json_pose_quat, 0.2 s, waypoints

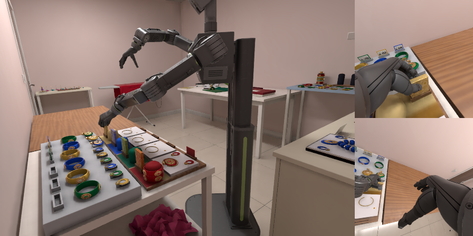R 531 -167 374, 0 0 -100, 100 0 0, 81, tips 13 -10 103, 18 89 104, 3 90 105, -11 90 102, -24 88 86. L 677 -25 47, 32 -38 -87, -82 -58 -5, 11, tips 13 -26 105, 20 -49 106, 6 -49 106, -8 -36 47, -18 -36 43. Base. Camera 212 1087 378, 3 -96 -27, -100 -2 -5
{"right": {"position": [0.531, -0.167, 0.374], "rotation": [0.001, -0.708, -0.707, 0.001], "gripper": 0.081, "thumb": [0.013, -0.010, 0.103], "index": [0.018, 0.089, 0.104], "middle": [0.003, 0.090, 0.105], "ring": [-0.011, 0.090, 0.102], "little": [-0.024, 0.088, 0.086]}, "left": {"position": [0.677, -0.025, 0.047], "rotation": [0.096, 0.855, -0.450, 0.238], "gripper": 0.011, "thumb": [0.013, -0.026, 0.105], "index": [0.020, -0.049, 0.106], "middle": [0.006, -0.049, 0.106], "ring": [-0.008, -0.036, 0.047], "little": [-0.018, -0.036, 0.043]}, "base": [0.000, 0.000, 0.000]}

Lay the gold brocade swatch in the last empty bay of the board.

{"right": {"position": [0.531, -0.166, 0.375], "rotation": [0.000, -0.708, -0.706, 0.001]}, "left": {"position": [0.676, -0.025, 0.048], "gripper": 0.015, "thumb": [0.013, -0.024, 0.105], "index": [0.021, -0.052, 0.106], "middle": [0.006, -0.052, 0.106], "ring": [-0.008, -0.035, 0.048]}, "base": [0.000, 0.000, -0.001]}
